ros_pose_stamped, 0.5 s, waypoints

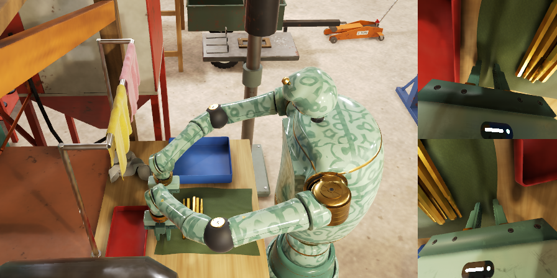R 559 -44 13, 0 0 -100, 100 0 0, 25. L 558 114 13, 0 0 -100, -100 -1 0, 26. Base. Camera 403 972 1235, -1 -75 -66, -100 1 0
right_pose: {position: {x: 0.5588, y: -0.0443, z: 0.0133}, orientation: {x: -0.706, y: -0.709, z: 0.002, w: 0.001}}
right_gripper: {position: 0.0253}
left_pose: {position: {x: 0.5577, y: 0.1137, z: 0.0132}, orientation: {x: 0.710, y: -0.705, z: 0.002, w: 0.001}}
left_gripper: {position: 0.0263}
base: {forward: 0.0000, left: 0.0000, turn_left: 0.000}

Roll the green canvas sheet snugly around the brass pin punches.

right_pose: {position: {x: 0.5533, y: -0.0449, z: 0.0117}, orientation: {x: -0.706, y: -0.709, z: 0.005, w: 0.005}}
right_gripper: {position: 0.0137}
left_pose: {position: {x: 0.5518, y: 0.1138, z: 0.0107}, orientation: {x: 0.709, y: -0.705, z: 0.000, w: 0.003}}
left_gripper: {position: 0.0137}
base: {forward: 0.0000, left: -0.0001, turn_left: 0.000}
